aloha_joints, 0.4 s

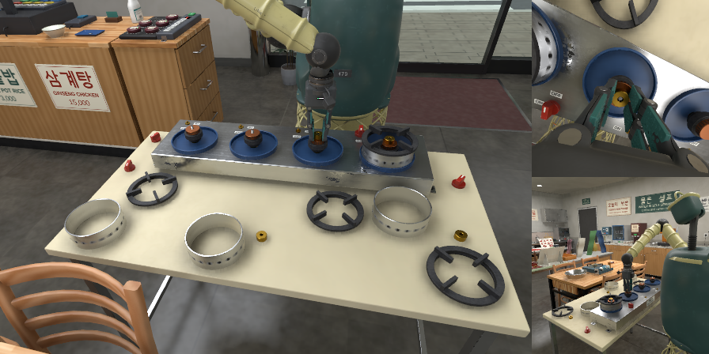R joints 132 31 54 132 -68 -60 77, 503 -49 143, 0 -1 -100, 12 -99 1, 24. Torso joints 525. Base. Camera 1365 29 665, -75 -22 -62, -23 97 -6
[2.301, 0.535, 0.946, 2.309, -1.192, -1.055, 1.346, 0.21, 0.525, 0.000, 0.000, 0.000]

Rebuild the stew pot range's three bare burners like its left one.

[2.349, 0.502, 0.895, 2.306, -1.150, -1.003, 1.755, 0.00, 0.526, 0.000, 0.000, 0.000]
